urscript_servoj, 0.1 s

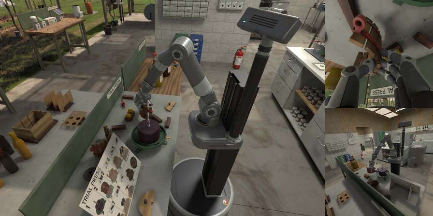R joints 2 25 -30 125 0 13 -68, 503 -301 915, 24 -34 -91, 83 56 0, 2, tips 0 -14 176, 30 9 178, 0 11 178, -30 9 178. Torso joints 743. Base. Camera 370 878 1790, -2 -79 -61, -100 2 1
servoj([0.0338, 0.4311, -0.5239, 2.1797, 0.0060, 0.2249, -1.1871])
rq_move(251)
set_thumb([0.000, -0.014, 0.176])
set_index([0.030, 0.009, 0.178])
set_middle([0.000, 0.011, 0.178])
set_ring([-0.030, 0.009, 0.178])
set_torso([0.743])
set_base([0.000, 0.000, 0.0000])

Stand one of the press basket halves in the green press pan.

servoj([-0.1742, 0.3683, -0.6732, 2.1480, -0.1821, 0.3926, -0.9783])
rq_move(255)
set_thumb([0.000, 0.012, 0.163])
set_index([0.030, -0.003, 0.173])
set_middle([0.000, -0.005, 0.171])
set_ring([-0.030, -0.003, 0.172])
